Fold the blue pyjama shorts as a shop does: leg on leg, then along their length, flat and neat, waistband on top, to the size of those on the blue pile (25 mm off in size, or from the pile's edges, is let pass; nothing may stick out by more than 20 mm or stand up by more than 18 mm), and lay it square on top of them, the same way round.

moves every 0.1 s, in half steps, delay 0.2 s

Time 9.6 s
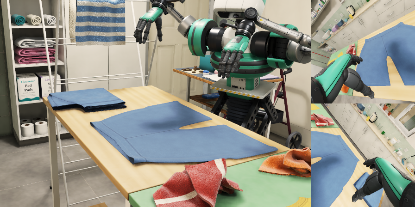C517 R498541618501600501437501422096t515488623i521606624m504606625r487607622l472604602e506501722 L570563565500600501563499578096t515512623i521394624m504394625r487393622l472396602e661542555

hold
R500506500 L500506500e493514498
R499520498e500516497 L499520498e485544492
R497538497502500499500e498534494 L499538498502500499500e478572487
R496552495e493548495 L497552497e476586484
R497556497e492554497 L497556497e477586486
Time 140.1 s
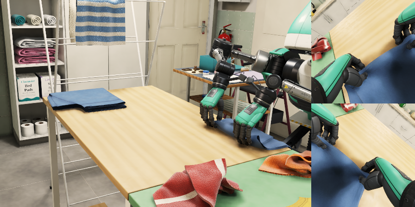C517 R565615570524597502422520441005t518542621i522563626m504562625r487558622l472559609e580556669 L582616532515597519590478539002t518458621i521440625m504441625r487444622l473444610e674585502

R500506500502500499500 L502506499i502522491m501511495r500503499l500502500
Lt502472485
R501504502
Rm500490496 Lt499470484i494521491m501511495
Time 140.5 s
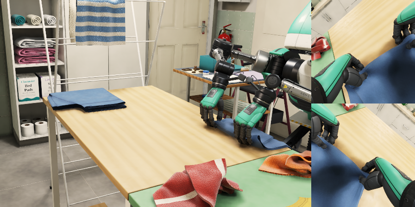C517 R565615570525597503422522441005t518542621i521563626m504561625r487557622l473558609e580556669 L582616532516597519589477539002t520458622i523440626m504442625r487445622l473445610e674585502

Rt502527486 Lr500502500
Rl500499500
Rr500498500
hold
Ri499476491
hold
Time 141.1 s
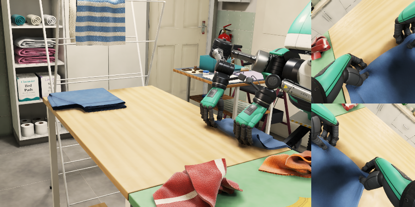C517 R565615570525597503422522441005t517542621i520563626m504561625r487556622l473557609e580556669 L582616532516597519589477539002t523459622i528441626m504443625r487447622l473446610e674585502

R497500500 L496498501
R489492496500498503500 L490488498498500501500
R482484492t503528485m501490496r501498499 L485480495497498505500l500501500
R478478490498498504500l500499500 L482476492497498505500
R478478490498498504500 L481478490497498505500m500511495r500501499
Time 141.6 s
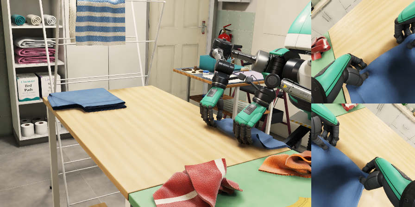C517 R563614569524597503423521440004t517542622i518562626m504560625r487556622l473557609e580556668 L581615532516597519589478539002t523459622i529442626m504443625r487448622l473446610e672584502

R477482488497498505500 L478480490497496505500
R473488487 L477486488497496505500
R471494485498500504500i502476490 L475492487r500501500
R470496484 L473496487498498504500t498469484m502511495
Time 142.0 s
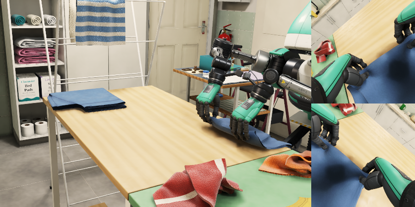C517 R559610567521598502423518439004t517542622i518562626m504560625r488555622l473556609e580555666 L577611530512598517589482542001t523459622i529442626m503443625r487448622l473447610e670582503

R467496484497498503500e501496483 L471496485498498504500
R467496484497498503500t501529485m500490496e500502482 L470496484498498504500
R467496484i494477491e500502479 L468496485498498504500t497468483i491521491
R466500482498500504500 L468498485497498503500m500512494
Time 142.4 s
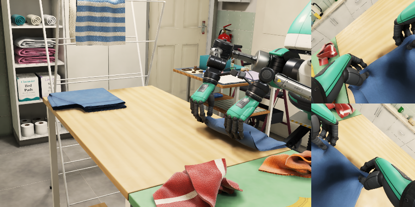C517 R552609564520598500423516438004t520541622i526561626m505560625r488555622l473556609e580555662 L571610526509598516589485543001t523459622i529441626m505443626r487449622l473447610e666581506

R464498481497498505500m500489495r500498500l500499500 L467498484497498503500l500501500
R464498481t501530484i497475490 L469498482498498504500i492523490r500501500
R463498482497500503500r500498500 L467498484498498504500
R463498482497500503500t502530484l500499500 L467496481498498504500
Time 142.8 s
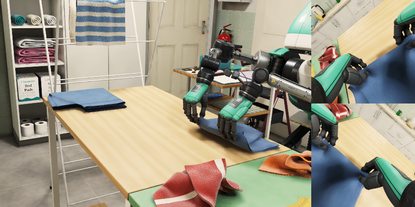C517 R544608560517598499424513437004t518542622i522562627m504559625r488554622l473556609e580557657 L564609523507599515589487544001t523458623i527440626m504443626r487449622l472447610e662581509

R466498482 L467498484498498504500i499525490
R467500484498498504500 L469498482
R467500484i500474489r500499500 L470498484498498504500
R470498484 L471498485r500501500
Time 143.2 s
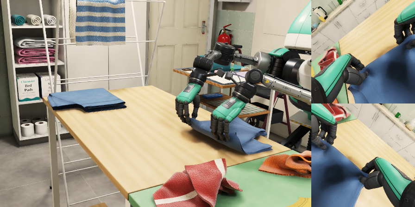C517 R537608556516599498424511436003t518542622i519563627m504559625r488553622l472554609e580559651 L557609519505599514588489546000t521457622i519440626m504445625r487450622l473448610e657579512

R473500484498500501500 L473500484498498501500
R480500489m501489495r500498499 L480498489498498501500
R490500495498500501500t500531483 L489498496
R499498498i493475490
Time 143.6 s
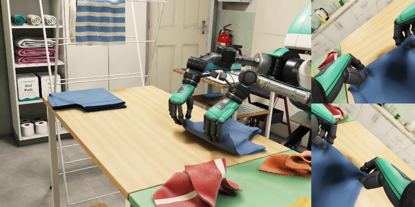C517 R530608552515599497424510435004t520542623i526561627m504559625r487554622l472554609e581561644 L550609516504599513588491546000t521457622i519440626m504445625r487450622l473448610e653578516

hold
hold
Rm500488495l500499500
hold
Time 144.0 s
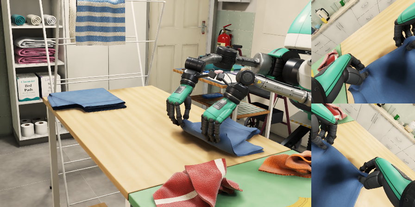C517 R529608552515599497424509435004t520541623i529560627m505560626r487553622l472554609e581562644 L550609516503599513588491547000t521457622i519440626m504445625r487450622l473448610e653578517

hold
Rr500498500
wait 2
Rt500533482
R498502501502500499500 L502502499502498499500
R496508498503500495500 L499510496505498493500
R493516495508500491500 L495520494506498489500
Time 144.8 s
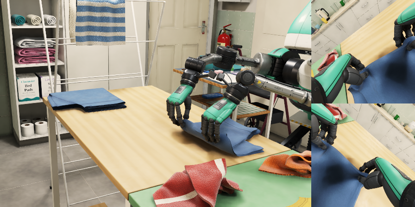C517 R529608552515599497424510436004t520541623i529559627m504559626r487553623l472553609e581562644 L550609516503599513588491547000t521457622i519440626m504445625r487450622l473448610e653578517

R493522495511500488500 L492522494508500485500
R495520497511500488500t500531484 L493520495508500488500t499471484i500523490
R495512497t498519492i492485494m500493497r500502499l500503500 L495510497505500493500t497483492i501516494m501505497r500496500l500496500
R493504495t496502499i493494497m500499499r500506499l500506500 L493504495t493499499i498505497m500498499r500492500l500495499
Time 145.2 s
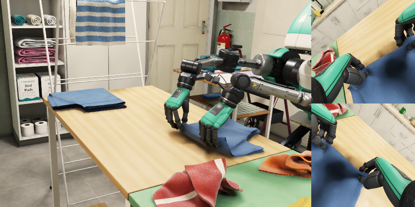C517 R528612551523597504425520437004t520541623i529559627m504559626r487553623l472553609e584565635 L549614515512597519586480547000t522458623i522440627m504445625r487450622l473448610e648576523

R490500495t495487501i495505498m500507499r501510499l500514500 L489500496t491513502i495494499m500490500r500486500l499486500
R488500495t496492501i497500498m500501499r501507500l500507500 L486498493t492508502i497500499m500496501r500493500l499493500
R486500493498500501500t497488501i497506499m500506500r501509500l500508500 L486498493497500503500t494513501i499494499m500492500r500491500l499490500
R484498490497500503500i498504500m500502500r500504500l500503500 L485498492t497506500i499497500m500498500r500497500l501496500
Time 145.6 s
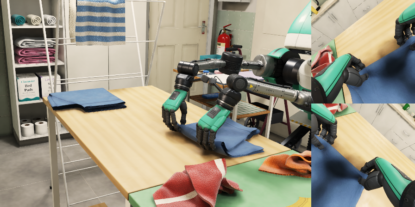C517 R526613550524597504426521437015t516532624i522562625m504563625r488562622l472564609e586566629 L547614514513597519586479546014t516467624i522438625m504438625r487439622l472437610e644574528

R482496489497500505500t499488500i499508501m500508501r500508500l500508500 L482498489498500504500t500508500i500492500m500493500r500492500l501491500
R484496490497500505500t500497500i500503501m500503500r500503500l500504500 L479496492498500507500t501501500i500498501m500498500r500497500l501497500
R483496493495500507500t501495500i501507500m500507500r500507500l500508500e525508459 L481496490497500508500t502505500i500494500m500493500r501493500l500493500
R484494490494500508500t501500500i501503500m500503500r500503500l500504500e517504474 L481492490494500508500t501502500i500498500m500497500r501497500l500498500
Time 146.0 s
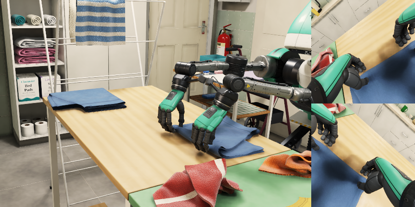C517 R522613548521598502425517436032t514522625i520568626m504569626r488569622l472571609e590568622 L543614511510598518587482547027t514475625i521432625m504432625r487432622l473430609e641572534

R482488492492500509500t501494500i500508500m500508500r500508500l500508500e498498501 L484488490494500511500t501507500i500492500m500492500r500492500l500493500
R483482493491500511500t500491500i500510500m500510500r500510500l500510500e475490538 L486484493492498512500t500511500i500488500m500489500r500489500l500491500
R492474497489500515500 L496478495492498515500
R504472502488500513500 L504472502490500516500i500494500l500494500e542518429
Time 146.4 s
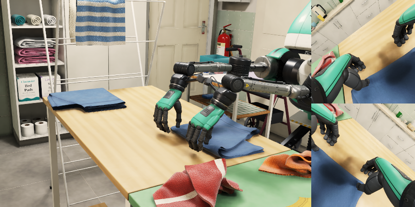C517 R518610546515599496424509435045t515517625i521576626m504576625r488577622l472580609e590567622 L539612509503599514587491548042t515481625i521425626m504424625r487424622l472422610e641571534

R515462508486500512500 L517464507490500516500
R523454512488500513500 L525454513492500515500
R520466511491498511500 L520466511495500512500
L509484508
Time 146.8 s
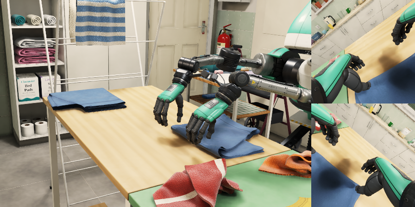C517 R520603547504599488424496436054t515512625i521581625m504581625r488582622l472584609e582561640 L541605510491599507588504548054t515488625i521418626m504418625r488418622l472416610e650574520

hold
hold
hold
B494500500
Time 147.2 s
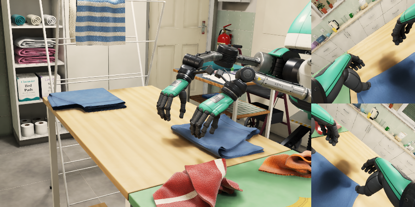C517 R521602547503599486424493435054t515512625i521581625m504581625r488582622l472584609e582560643 L542603511489599506587507548054t515488625i521418626m504418625r488418622l472416610e652575517

B480499500
B464499500
B453499500
B449499500
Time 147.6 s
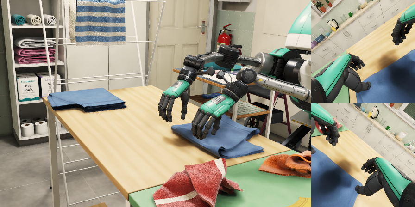C517 R527603551503599487424494435054t515512625i521581625m504581625r488582622l472584609e588560647 L547604514489599507588506548054t515488625i521418626m504418625r488418622l472416610e659575521

R504496502 B452498500
B464499500
B481499500
hold
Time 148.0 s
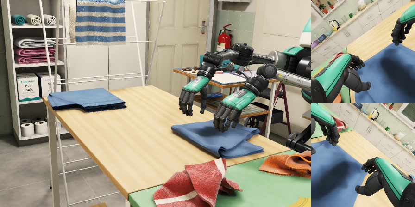C517 R545601562502599486424493435054t515512625i521581625m504581625r488582622l472584609e605560658 L566602526488599506587508548054t515488625i521419626m504418625r488418622l472416610e675575532

hold
hold
hold
hold
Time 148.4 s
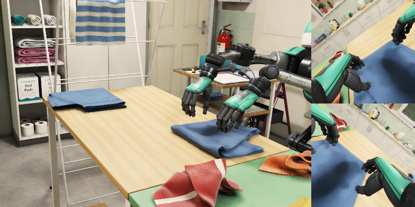C517 R545602562503599487424493435054t515512625i521581625m504581625r488582622l472584609e606560658 L565604526489599506588507548054t515488625i521419626m504418625r488418622l472416610e676575532

hold
hold
hold
hold
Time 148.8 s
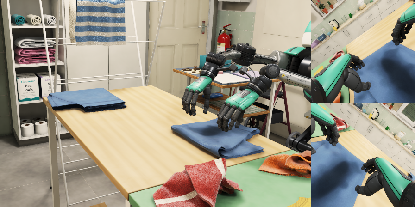C517 R546601562503599486424493435054t515512625i521581625m504581625r488582622l472584609e606560658 L566603526489599506588507548054t515488625i521419626m504418625r488418622l472416610e676575532

hold
R523490514495500507500 L520490517495502507500
R543482528492500512500 L540484534492506512500
R558476539490498516500 L555480545489508515500
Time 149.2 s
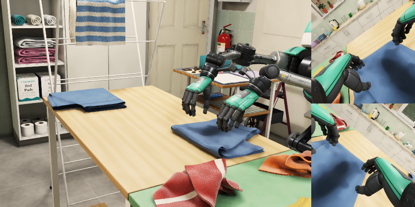C517 R547601563501599485425491435054t515512625i521581625m504581625r488582622l472584609e605558661 L567602527487599505588509547054t515488625i521419626m504418625r488418622l472416610e678575531

R562478541490498516500 L559478547488508516500
R565484541490498516500e504476581 L559482549488510516500
R565488541489498518500e509482577 L559486549489510518500
R565490541489498520500e511490573 L559490552487510519500
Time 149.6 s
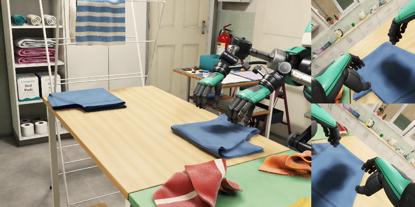C517 R559597572488597478427477436054t515512625i521581625m504581625r488582622l472584609e605553680 L578598536475597498588524541054t515488625i521419626m504418625r488418622l472416610e690579521

R565496544489498520500 L559496552486510520500e553512472
R565500544487500522500 L558500551486510523500e553512478
R565506544484500522500 L558504551488508526500e551518482
R564512543483500523500 L557510553488506526500
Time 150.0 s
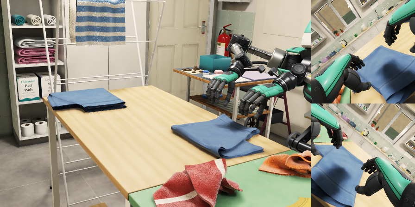C517 R572595580473591469432459439054t515512625i521581625m504581625r488582622l472584609e607553696 L590597547460591490586541531054t515488625i521419626m504418625r488418622l472416610e702582515

R561518542483500523500 L556516552488506526500
R557520541483500523500 L551520549488506526500
R554524538483500523500 L547524544491506526500
R545526533484502522500 L540524537490506525500
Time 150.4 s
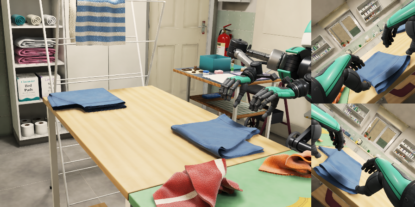C517 R584598589458580458441440445055t515512625i521581625m504581625r488582622l472584609e609562707 L601599557442580485577560523054t515488625i521419626m504418625r488418622l472416610e711588512

R536530527483502520500 L533528529490506525500
R526536520485500519500e502532509 L526534520491504524500e527530503
R522544516486500517500 L520542517494502521500e524530506
R515554511488500516500 L513552512496500520500e519536510
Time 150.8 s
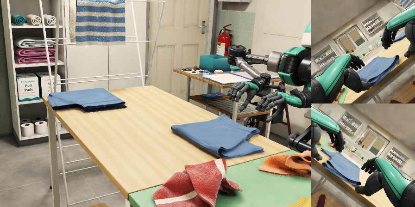C517 R592603595446567449451426454055t515512625i521581625m504581625r488582622l472584609e611570712 L608605564428567483565574516054t515488625i521419626m504418625r488418622l472416610e717596513

R512558508488498513500 L509558508495500518500
R507540505 L505542503
R501514502497500503500
hold
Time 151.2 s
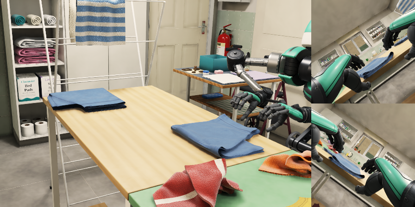C517 R594613596441558444458418460055t515512625i521581625m504581625r488582622l472584609e610577710 L610615566421558481556582513054t515488625i521419626m504418625r488418622l472416610e721603515

hold
hold
hold
R495502497t500497500i500503500m500503500r500503500l500503500 L493502498t500504500i500497500m500497500r500496500l500496500
R486504493t500498500i500502500m500502500r500502500l500502500 L486506496t500502500i500498500m500498500r500498500l500498500
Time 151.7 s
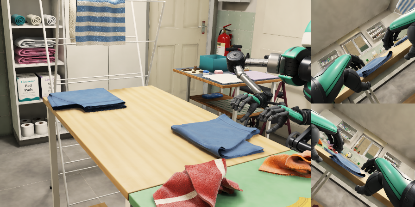C517 R594613596440557444458418461055t515512625i521581625m504581625r488582622l472584609e610577710 L610615565421558481556582513054t515488625i521419626m504418625r488418622l472416610e721603515

R481508490t500493500i500507500m500507500r500507500l501505500 L482508495t500507500i500493500m500493500r500493500l501496500
R480508489t500498500i500502500m500502500r500502500l501501500 L481508490t500502500i500498500m500498500r500498500l500499500
R478506487t500493500i500507500m500507500r500507500l501503499 L480508489t500507500i500494500m500494500r500494500l501496499
R477506486501500502500t500497500i500503500m500503500r500503500 L478508490t500503500i500497500m500497500r500497500l500496499
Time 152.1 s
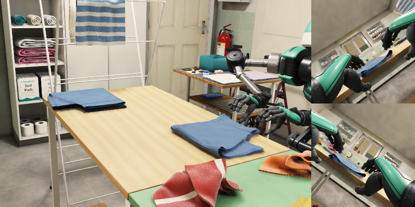C517 R591615595440557444458418461063t515508625i521586625m504586625r488587622l472589609e609578709 L607616564421558481556582513063t515492625i521414626m504414625r488413622l473412609e719603515

R474506485t500495500i500505500m500505500r500505500l500504499 L475506490t500505500i500495500m500495500r500495500l500494498
R474506485l500502500 L474506488
R474506485t500496500i500503500m500503500r500503500l500503499e492494485 L475504487t500504500i500497500m500497500r500497500l500497499e487496501
R475506487i500503500m500503500r500503500l500503499 L477504486500500503500i500497500m500497500r500497500l500498499e489496499
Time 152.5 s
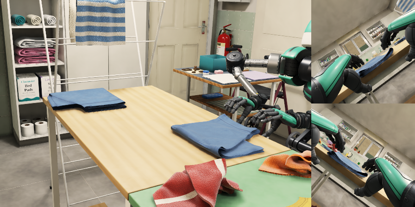C517 R586616592440557444459418460073t515503625i521591625m504591625r488591622l473592608e608578706 L602618562421558481556582513072t515497625i521409626m504409625r488409622l473407608e717604516

R478508487i500502500 L480508489
R482510489 L482512492
R485514492 L486514493
R489518494 L489516494
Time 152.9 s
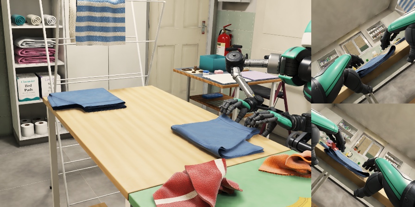C517 R580618589440557444459418460079t515500625i521594625m504594625r488595622l473595607e606578703 L598620560420557481555582513079t515500625i521406626m504406625r488405622l473407608e714604517

R490520495 L492518494
R492520497 L493518495
L496512498
hold
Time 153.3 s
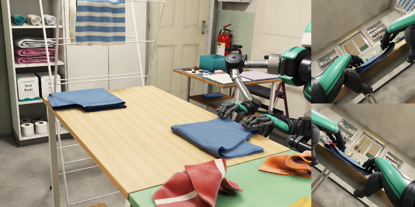C517 R578622587440557444459418460080t515500625i521594625m504594625r488595622l473595607e606580701 L595623558420557481555582513079t515500625i521406626m504406625r488405622l473407608e714606518

L501500502
R500500500
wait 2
R503500500
R503502500 L500500500
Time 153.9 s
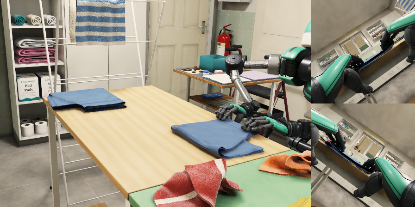C517 R577623587440557444459418461080t515500625i521594625m504594625r488595622l473595607e606580701 L595625558420557481555582513079t515500625i521406626m504406625r488405622l473407608e714606518

R500504500 L500502500
L501504502
R500502500
R501504502 L500502500
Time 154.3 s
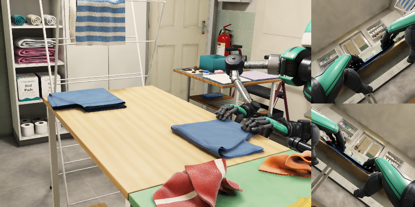C517 R578624587440557444459418461080t515500625i521594625m504594625r488595622l473595607e606580700 L595625558420557481555582513079t515500625i521406626m504406625r488405622l473407608e714607518

L500502500
R500504500 L500502500
L500502500
R500502500 L500504500
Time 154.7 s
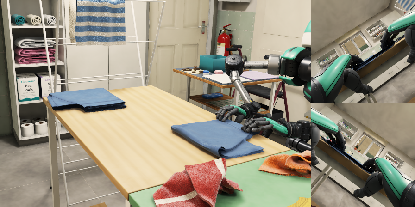C517 R578624587440557444459418461080t515500625i521594625m504595625r488595622l473595607e606581700 L595626558420557481555582513079t515500625i521406626m504406625r488405622l473407608e714607518

R500502500
R500504500 L500502500
Rm500499500 L500502500
L500504500
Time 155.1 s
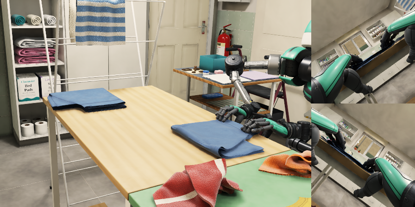C517 R578625587440557444459418461080t515500625i521595625m504595625r488595622l473595607e606581700 L595626558420557481555582513079t515500625i521406626m504406625r488405622l473407608e714607518

Ri499498500
Rm501498500
Li500501500
Lm501501500
Ri500497501m500498500 Li500502500
hold
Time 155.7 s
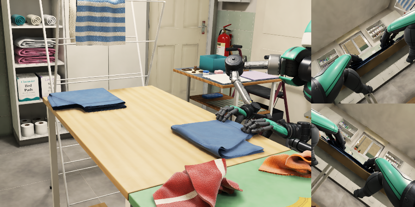C517 R578625587440557444459418461080t515500625i521595625m504595625r488595622l473595607e606581700 L595627558420557481555582513080t515500625i521405625m504405625r488405622l473407608e714607518

Rm500497500
Li500502500
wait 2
Ri500497500 Lm500502500
Li500503500
hold
Rm500497500
hold
L500502500
Lm499501500
hold
R500504500
R501504502 L503502500
R505502503 L505502503i500502501
R510502505 L508502503
R510502505i501497500 L510502505i500503501m501502500
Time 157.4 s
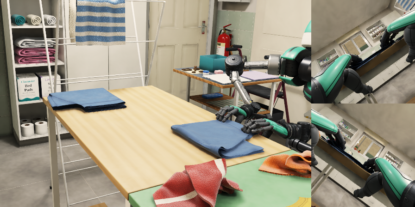C517 R578625587440557444459418461080t515500625i521594625m504594625r488595622l473595607e606581700 L595627558420557481555582513080t515500625i521405625m503405625r488405622l473406608e714607518

R510504505 L510502505
R510502505 L510502505
R511502506i500497501 L510502505i500504501
R511504506 L510502505
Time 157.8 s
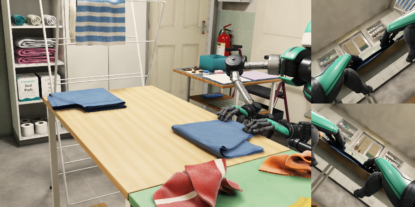C517 R580625588440557444459418461080t515500625i522594625m504594625r488595622l473595607e606582701 L597627559420557481555582513080t515500625i521405625m504405625r488405622l473406608e715608518

R510504505 L510502505m500503500
R510502505 L510502505i500505500
R510502505 L510502505
R508504506i499496500 L511502506
